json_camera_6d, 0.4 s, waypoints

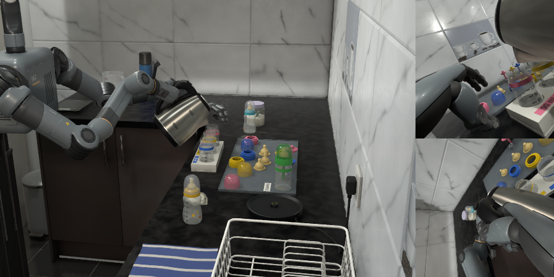R -128 -208 2048, 16 -32 94, 77 63 8, 0, tips 39 72 98, 23 42 108, 6 35 71, -13 34 64. L 40 -58 2191, 47 84 -29, -64 54 55, 68, tips 16 -4 123, 27 -88 125, 6 -89 125, -13 -40 67. Base. Camera 727, -1 -95 -32
{"right": {"position": [-0.128, -0.208, 2.048], "rotation": [0.619, -0.707, -0.343, 0.769, 0.633, 0.083], "gripper": 0.000, "thumb": [0.039, 0.072, 0.098], "index": [0.023, 0.042, 0.108], "middle": [0.006, 0.035, 0.071], "ring": [-0.013, 0.034, 0.064]}, "left": {"position": [0.040, -0.058, 2.191], "rotation": [-0.615, 0.074, -0.785, -0.637, 0.541, 0.549], "gripper": 0.068, "thumb": [0.016, -0.004, 0.123], "index": [0.027, -0.088, 0.125], "middle": [0.006, -0.089, 0.125], "ring": [-0.013, -0.040, 0.067]}, "base": [0.000, 0.000, 0.000]}

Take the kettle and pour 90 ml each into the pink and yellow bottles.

{"right": {"position": [-0.128, -0.211, 2.047], "rotation": [0.620, -0.714, -0.325, 0.768, 0.636, 0.067], "gripper": 0.000, "thumb": [0.035, 0.084, 0.084], "index": [0.022, 0.035, 0.103], "middle": [0.006, 0.037, 0.068], "ring": [-0.013, 0.035, 0.058]}, "left": {"position": [0.039, -0.059, 2.190], "rotation": [-0.615, 0.075, -0.785, -0.636, 0.542, 0.550], "gripper": 0.068, "thumb": [0.016, -0.004, 0.124], "index": [0.028, -0.089, 0.125], "middle": [0.006, -0.089, 0.125], "ring": [-0.013, -0.040, 0.066]}, "base": [0.000, 0.000, 0.000]}
